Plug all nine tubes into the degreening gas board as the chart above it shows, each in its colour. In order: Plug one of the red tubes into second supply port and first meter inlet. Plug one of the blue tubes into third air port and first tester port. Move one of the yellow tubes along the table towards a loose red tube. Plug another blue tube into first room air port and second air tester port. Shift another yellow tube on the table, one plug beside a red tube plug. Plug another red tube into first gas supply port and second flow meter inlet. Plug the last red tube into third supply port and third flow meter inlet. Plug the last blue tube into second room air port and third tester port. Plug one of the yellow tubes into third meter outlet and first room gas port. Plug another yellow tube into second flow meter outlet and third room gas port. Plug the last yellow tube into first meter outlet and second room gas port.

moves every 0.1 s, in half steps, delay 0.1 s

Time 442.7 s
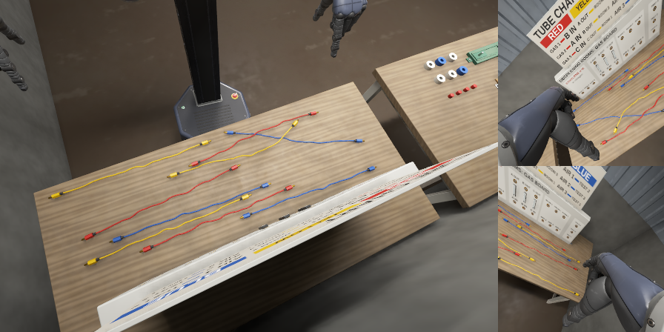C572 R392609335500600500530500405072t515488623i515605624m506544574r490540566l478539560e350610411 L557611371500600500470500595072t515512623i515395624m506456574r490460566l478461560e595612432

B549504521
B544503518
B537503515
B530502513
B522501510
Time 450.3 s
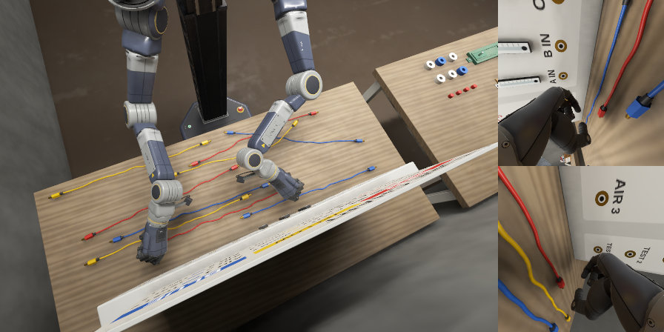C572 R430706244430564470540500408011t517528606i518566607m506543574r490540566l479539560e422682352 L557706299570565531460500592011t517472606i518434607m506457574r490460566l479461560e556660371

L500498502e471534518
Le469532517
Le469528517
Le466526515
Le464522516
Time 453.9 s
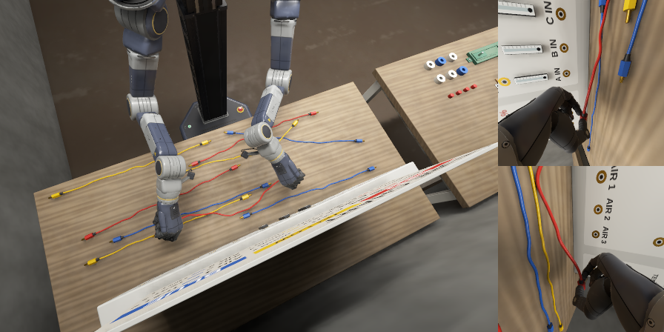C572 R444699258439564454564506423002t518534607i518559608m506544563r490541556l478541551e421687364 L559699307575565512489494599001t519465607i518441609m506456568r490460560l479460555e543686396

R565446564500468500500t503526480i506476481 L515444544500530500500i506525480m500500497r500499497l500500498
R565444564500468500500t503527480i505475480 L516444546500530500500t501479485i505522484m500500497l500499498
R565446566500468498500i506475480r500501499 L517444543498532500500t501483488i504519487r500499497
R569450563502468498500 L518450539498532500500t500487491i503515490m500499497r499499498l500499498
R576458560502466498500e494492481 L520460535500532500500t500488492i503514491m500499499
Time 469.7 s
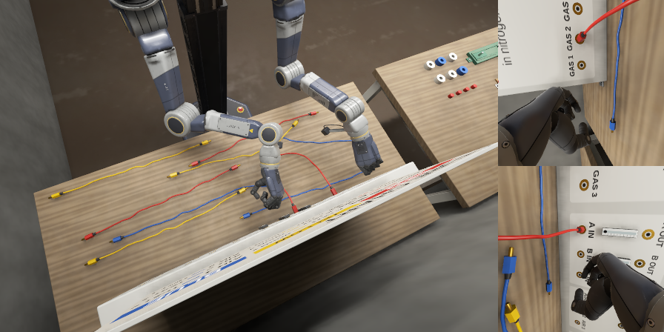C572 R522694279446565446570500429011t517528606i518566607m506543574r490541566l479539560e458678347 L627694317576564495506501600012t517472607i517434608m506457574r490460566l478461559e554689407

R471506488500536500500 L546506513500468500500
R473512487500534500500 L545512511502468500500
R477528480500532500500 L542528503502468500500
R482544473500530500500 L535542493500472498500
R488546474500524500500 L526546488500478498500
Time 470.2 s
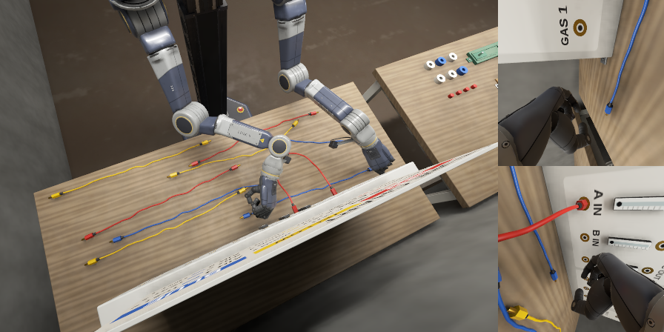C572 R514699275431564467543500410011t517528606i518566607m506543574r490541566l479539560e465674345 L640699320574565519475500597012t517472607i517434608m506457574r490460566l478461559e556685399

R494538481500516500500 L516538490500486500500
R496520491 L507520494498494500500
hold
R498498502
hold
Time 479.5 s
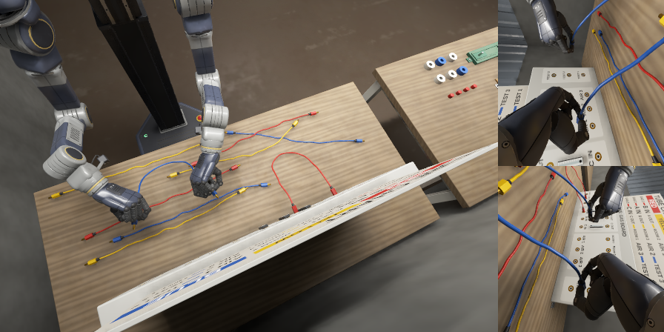C572 R430684263515566427599487508002t517534607i518558608m506545562r490544556l478542551e364692353 L483684283541566437576513563003t517466607i518442609m506454563r490456555l478458551e476693395

R511528455499476494500t502513493i503487492r500500499 L436528428495522503500
R514530450497476495500r500500501l500499501 L443530424495522503500
R523534444497476495500m500499501 L454536420495522503500
R528538437499480494500e498466433 L472540418495518505500
R533542434499484496500t501515492i503486491l501500500 L493542420495516503500
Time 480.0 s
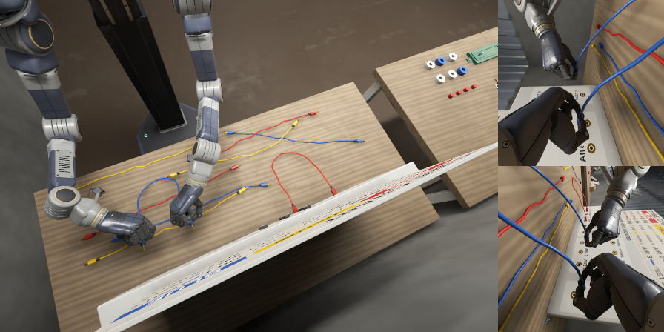C572 R435693248534564431594482530003t518534607i518558608m506545562r490544555l477542550e361687340 L467693261525564428587518546003t518466607i518442609m506454563r490456555l478458551e478688382

R533538442500488498500t502518490i504483489l501500500 L508538431495512503500
R528528457500492498500t502520487i504481486 L516528450496506503500
R517516476t503523485i505479484 L513516473498504500500
Ri505479485 L507504492t503474481i506525480
R501498504t503520488i504481487 L502498502t503478485i505521484m500500499r500500499l500500499
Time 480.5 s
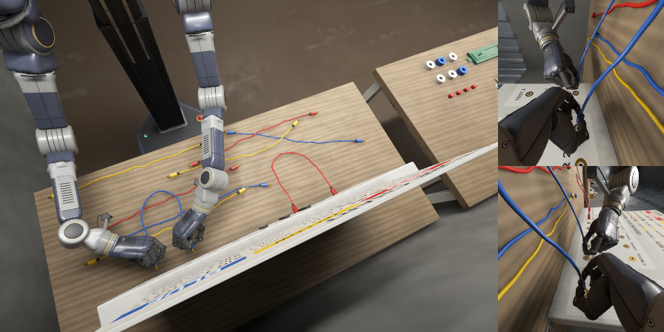C572 R442701235541563434591480537003t517534607i519558608m506545562r490544555l478542550e365679326 L468701246518563424590520538003t518466607i518442609m506454563r490456555l478458551e481681369

Rt502516491i503485490m500501499r499500499 Lt502482489i504518488m500500498r500499498l500500498
Rt502513493i503487492 Lt501486492i503514491r500499499l500500499
Rm500501500 Lt501487492
Rm500499501 Lm500500501r500500501l501500501
hold
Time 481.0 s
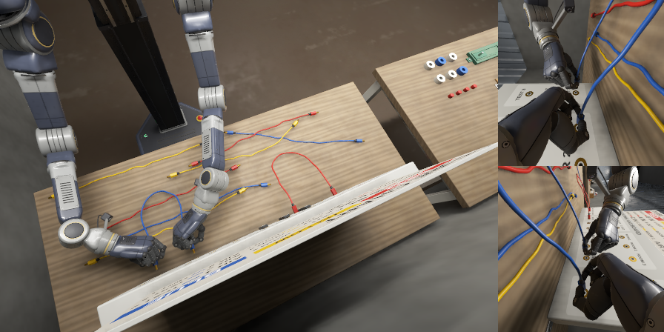C572 R442701235541563434591480537003t518534607i518558608m506546562r489543555l478542550e365679326 L468701246518563424590520538003t518466607i518442609m506454561r490456554l477458550e481680369

hold
hold
hold
R503498504
Rt501514492r500500501 L499498504
R501498504
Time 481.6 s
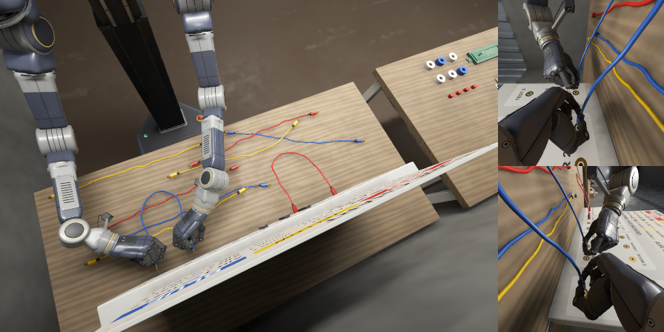C572 R442701235541563434591480537003t518534607i518558608m506545562r489543555l478542550e366679326 L468701246518563424590520538003t518466607i518442608m506454562r490456555l478458550e481680369

hold
hold
R508496490 L506496489
R514496479 L510496478
R512496481 L508496482
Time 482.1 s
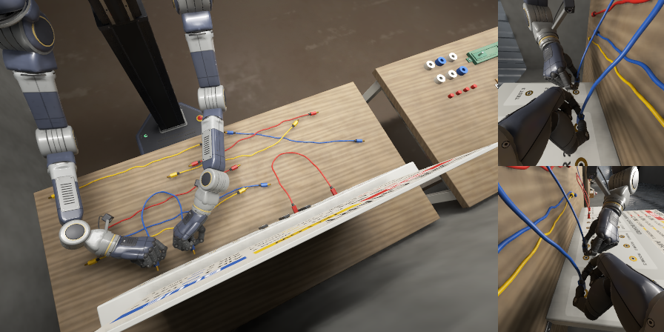C572 R443701234541563434591480537003t517534607i518558608m506545562r489543556l478542551e366678325 L469701244518563424590521538003t518466607i518442608m506454562r490456555l478458550e482680368

R506498491 L504498491
R502496498 L501496496
R502496500 L502496498
R502496498 L502496500
L504498499
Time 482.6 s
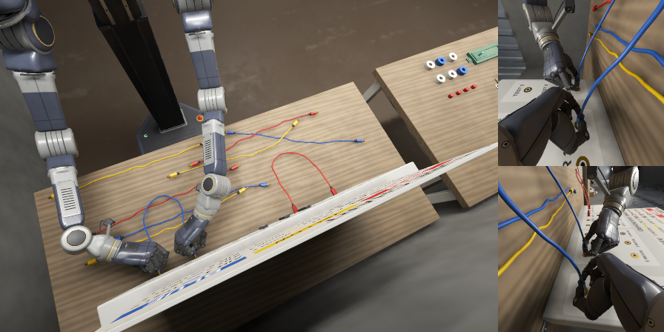C572 R445701231541563434591480537003t517534607i518558608m506545562r490543556l478542551e368675322 L470701241518563424590520538003t518467607i518442608m506454562r490456555l478458550e482677365

R500498498 L504498499
R498498498498500500500 L504496499t501485492i503515491r500501500
R499496496t502515492i503486491 L506496499t502482489i504517488
Rt502518490i503483489 L507496496t502479487i504519486
R501498494t502520488i504481487 L507496494t502477485i504521484
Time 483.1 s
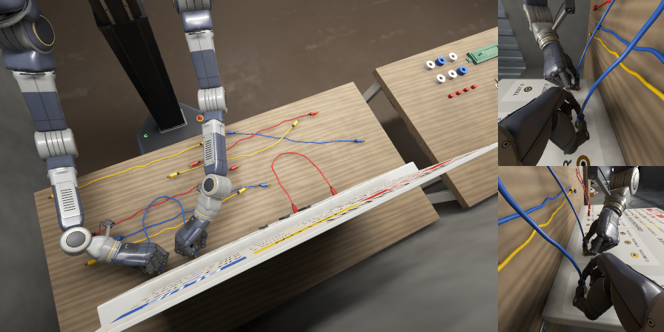C572 R445701230541563434590480538003t518534607i518558608m506545562r489543556l478542551e369675321 L470701241517563424590520538003t518466607i519442608m506454562r490457555l478458550e482676364

R500500492500500500500t502523485i505479484 L509496494t502475483i505523482
R500498492t503525483i505477482 L511496492t503472480i506525479
R502498489t503527481i505475480
L509498494
R500498492i506475480 L511496494
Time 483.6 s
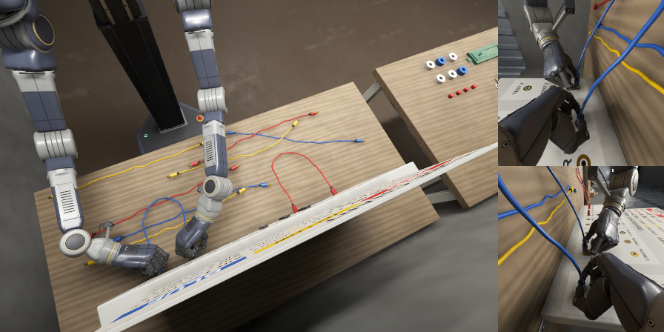C572 R445701229541563434590480538002t518534606i519558608m506545562r490543556l478542551e369674320 L470701240517563424590520537003t518466607i519442608m506454562r490457555l478458550e482675363

hold
hold
R499498496t502521487i504480486 L507498496t502478486i504521485
R500498498t500508496i501492496 L506498499t500492496i501508496
R500498500t500499500i500501500 L502498500t500501500i500499500
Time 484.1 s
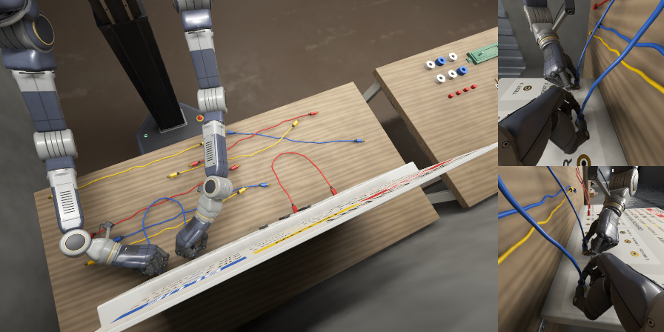C572 R445700229541563434590480538002t518534607i519558608m506545562r489543556l478542551e370673319 L471701240517563424590520537003t518466607i519442608m506454562r490457555l478458550e482675363

R500498502t500498500i500502500 L500498502t500502500i500498500
R499498504t500496501i500504500 L501498504t500504500i500496500
R498498509t500502499i500498499m500499512r501497510l501497509 L500498508t499498499i500502499m500502512r500503511l501503509
R492500522t500506498i500495498m500499510r501497509l501498508 L492502522t499494498i500505498m500502511r500503509l501503508
R489504533t500509496i501492497m500500505r500499504l501499504 L486504532t500491497i501508497m500501505r500501504l501502504
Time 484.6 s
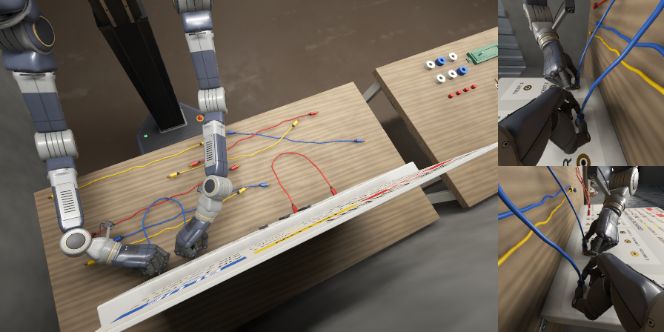C572 R445701230541563434591480538004t518532607i518560608m507543568r490541560l478540555e369674320 L470701240518563424590520538005t518468606i518440608m506456568r490459560l479460554e482676364

R493504526t500507497m500500497r500500497l501501498 L491502524m500500497r500500497l500500498
R500500508t501504499i501497499m500500497r500500497 L498500509t501496498i501504498m500500497r500500497
Rt500501500m500500497r500500497l500500498 L502498500m500500497r500500497l500500498
R504498497m500500497l500500498 L502498498m500500497l500499498
R503496493t500502499i500498499r500501497 L505494495i500501500
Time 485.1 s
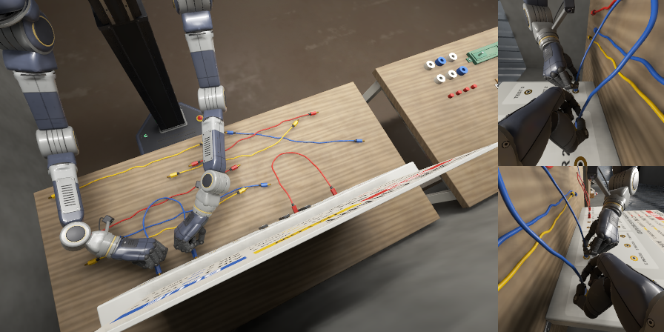C572 R443701233541563434590480538000t518537605i519556607m507544568r490541560l479540555e367677324 L469702244518563424590520538000t518463605i519444606m506456568r490460560l479460554e482679367

R502494491t500503499i500497499m500500497l500501498 L509492492t500498500i500502500m500499498r499499499
R503494485t500504499i500496499m500501498r500501498l500501498 L512492487t500497500i500503499m500499498r499499499l500499499
R506494480t500505498i501495498m500501498r499501498 L515494483t500496499i501504498r500499498l500499498
R505494474t500505498i501494498l500501499 L522492477t500495499i501505498m500499498r500499498
R507494466t500506498m500501499r499501499l500501499 L526492470t500494498
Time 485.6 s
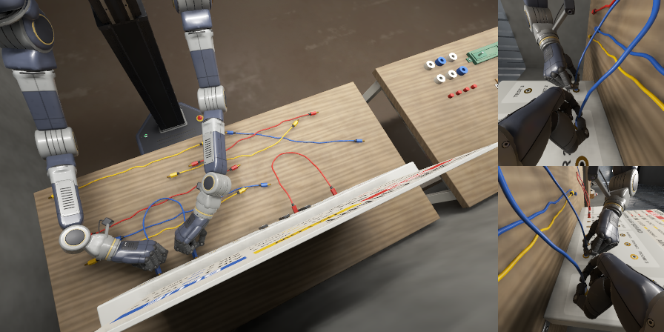C572 R444701232542563435590480539000t519538604i519556606m507545564r490542557l478541552e368675322 L469701242517563425591520537000t519463604i519444606m506455564r490459558l478459552e482677365

R508492460r500501499 L532492467i500506498r500499499
R507492458t499505499 L533490464r500499499
L532488469
R503488465 L533486471
hold
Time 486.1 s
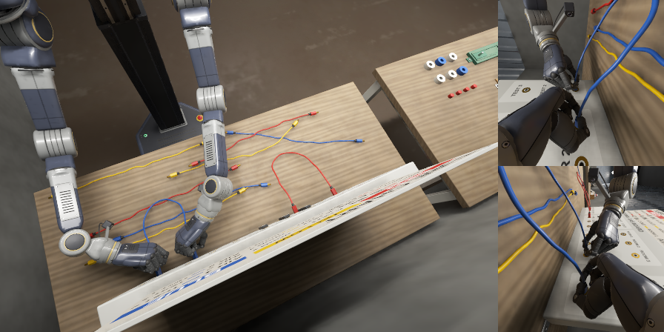C572 R444701230542564435590480540000t520538603i520556605m507545563r490543556l478542551e371673319 L470701241516564425591520536000t520462603i519444605m506455563r490457556l478458551e482674362

hold
R501496485 L516494487
R498500502e483514516 L500500502i501506500
R499502506t499501500i500498500m500499502r500499502l500499501 L497502505t498498500i500502500m500500502r500501502l500500501
R498498509t499495502i499505501m500498507r500499504l501499503 L498498509t498505503i499495501m500501504r500501504l501502503
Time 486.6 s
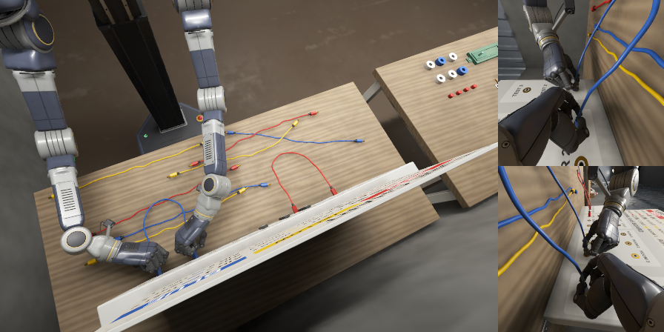C572 R444702231541563434590481538000t519538604i519555606m507545563r490543556l478542551e369675321 L470702241518563424590520538000t519462604i519445606m506455563r490457556l478458551e482676364

R492474528500508500500t499490503i498510502m500500508r500497507l501498507 L491476526502490500500t498509504i498490502m500501509r500501506l501502507
R484452550500516502500t499490503i498511501m500500506r500498508l501498506 L484454550504478499500t499510504i499490502m500501509r500501505
R481448565501522504500i499507501 L493446573504470499500t500507501
R487456566503524504500t500497500m500500502r500500502l500499502 L513454581502466502500t500502499r500500502l500500502
R498474560503526504500t500500499m500499503r500500501l500500502 L542476581504464501500m500500501r500500502l500500502
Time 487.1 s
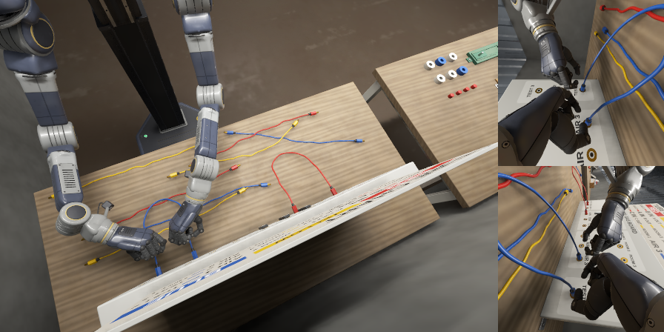C572 R440693241531564430595482526013t517528607i517566608m507544571r490540565l479539558e363682330 L469693253530564430583519553012t517472608i518434608m506456573r490459563l479461558e480684374

R507490552501526504500 L564494579506462499500
R510498549501526504500 L571502577506462499500r500500502
R510498549501526504500 L570502579504464499500
R509500551501526504500 L570502579504464499500r500501501
R507500552501526504500 L570504579506464499500
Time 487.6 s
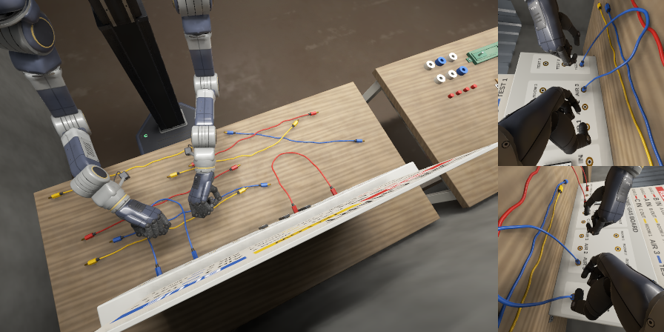C572 R442691255511565425599485501012t518528606i517567608m507543574r490540566l479539560e365690345 L486691276552566446560517579012t517472607i518434608m506456574r490459565l479461560e475692391

R506502550501526504500 L570504579506464499500
R508502547501528504500 L572504579506464499500
R508502547503528504500 L570504579506464499500
R508502547503526504500 L570504579506464499500
R506504548501526504500 L569504577504466499500
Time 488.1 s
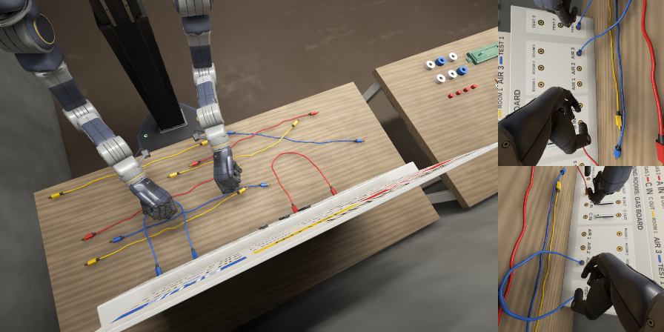C572 R443692269490567426596488476012t518528606i517567608m507543574r490540566l479539560e370693355 L506692298567568470530513595012t517472607i518434608m506456574r490460566l479461560e471695404

R506504548501526504500 L567502578504466499500
R508504549501526504500 L568502580506464499500
R508502549501526504500 L567502578506464499500
R508502547501526504500 L567502578506464499500
R508502547501526504500 L567502578504464499500
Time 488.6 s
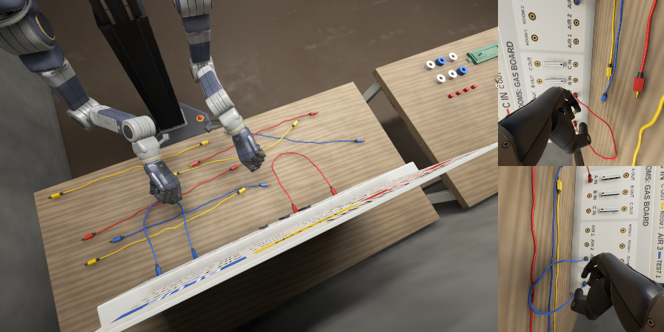C572 R445693282470567432588492453012t518528606i517567608m507543574r490540566l479539560e373694358 L526693321573568497497508600012t517472607i518434608m506456574r490460566l479461560e469695413

R506504548501526504500 L567502578504466499500
R506502548501526504500 L567502578506466499500
R508502549501526504500 L567502578506464499500
R508502547501526504500 L567502578504464499500
R506502548503526504500 L567500578504466499500
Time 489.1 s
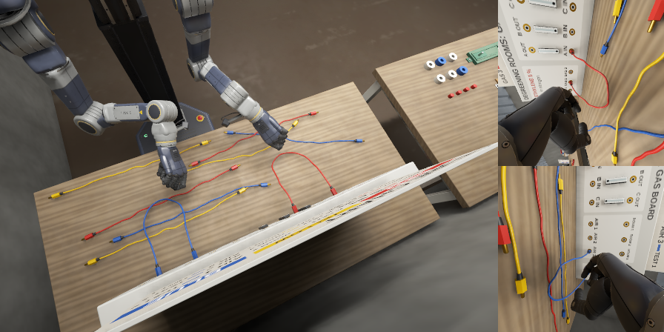C572 R446694296452566442574495433012t518528606i517567608m507543574r490540566l479539560e380692353 L545694343570568524464504593012t517472607i518434608m506456574r490460566l479461560e468695415

R506504548503526504500 L567502578504466499500
R506508546501528504500 L565506574506464499500
R502514540501528504500 L559512567506464499500
R496528528503524504500 L548528551504466497500
R491542514503522504500 L536542533504470497500
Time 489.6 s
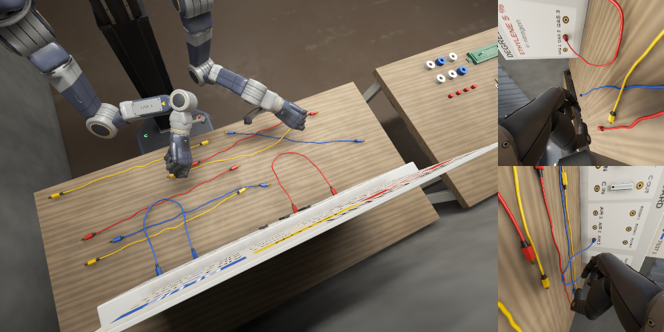C572 R447697308437565457555498416012t518528606i517567608m507543574r490540566l479539560e391689349 L563697364557566549435501576012t517472607i518434608m506456574r490460566l479461560e469695410

R488546502502518502500 L520544518504476499500
R489538498500514500500 L510534508502482500500
R492520500 L502518502
R496506501 L498504500
hold
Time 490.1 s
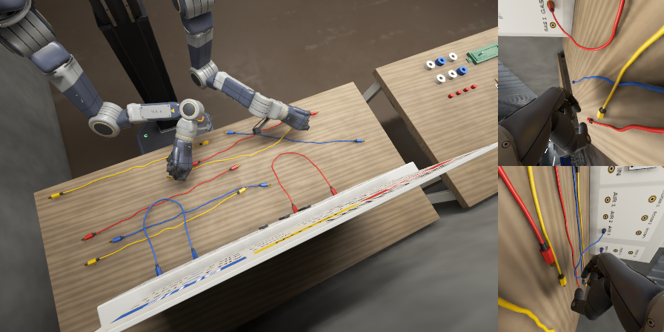C572 R445706309431564466543499410012t518528606i517567608m507543574r490540566l479539560e393689350 L568706368549565559423500564012t517472607i518434608m506456574r490460566l479461560e471695407

hold
R498498500
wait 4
R496498499 L496498501
hold
hold
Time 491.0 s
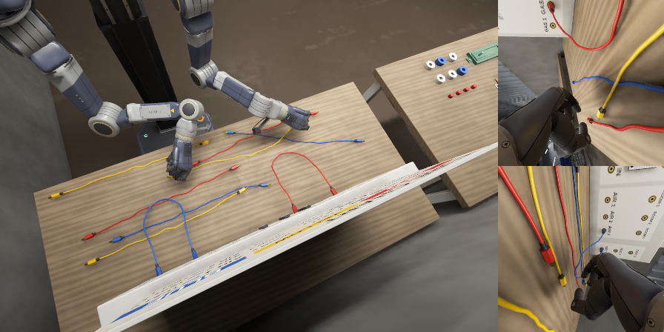C572 R445706309431564466544499410012t518528606i517567608m507543574r490540566l479539560e393689350 L567706368549565559423500564012t517472607i518434608m506456574r490460566l479461560e471695407

hold
R496528499507508505500 L494526499505502505500
R493552497513514505500 L491552498508502509500
R495552497511512504500 L495554497508502507500
R498540498t500504500i501495500 L498540498t500496500i500505500
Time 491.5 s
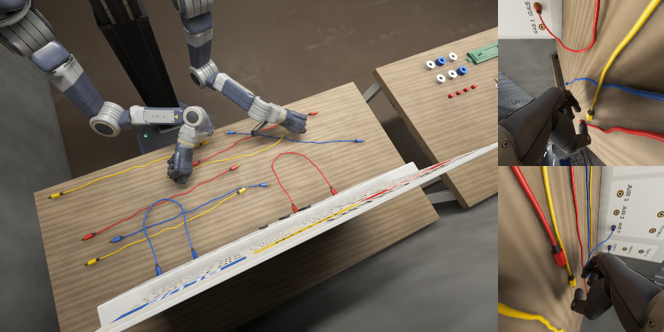C572 R444714309427564475538506407012t518528606i517567608m507543574r490540566l479539560e394688350 L566713368547564561424494565012t517472607i518434608m506456574r490460566l479461560e471695408

R498522500502502500500t500505500 L496522501t500495500
R496508503i501494500 L496506501i500506500
R496504503i500495500 L496504501i501506500
R498506502i500495500
Rt500499500i500497500 Lt501500498i501504498
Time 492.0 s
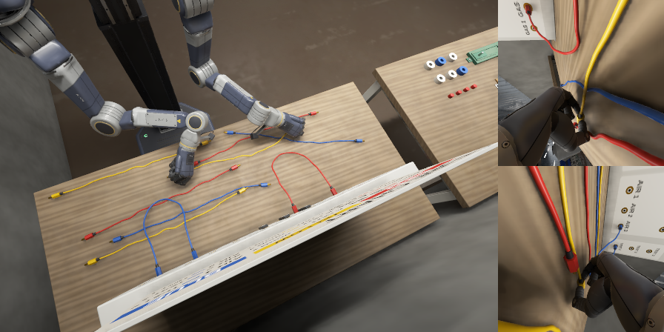C572 R444718309427564477536507407004t517533607i518561608m507543574r490540566l479539560e395688350 L566718367547564561424494565005t517467607i518439609m506456574r490460566l479461560e470695408

R496506503t501505497i502493496m500500499r500501499l500500499 Lt501491494i502511493m500500498r500499498l500500498
Rt502513492i503486491m500500497r500500497l501500497 Lt502483490i504517488m500500497r500500497
Rt502519488i504481487 Lt502481490i504518489m500500497l501500497
Rt502518489i504482489m500500497r500500497 Lt502480489i504519489m500500497r500500497
Rt502519489i504481489m500500497r500500497l501500497 Lm500500497r500500497l501499497
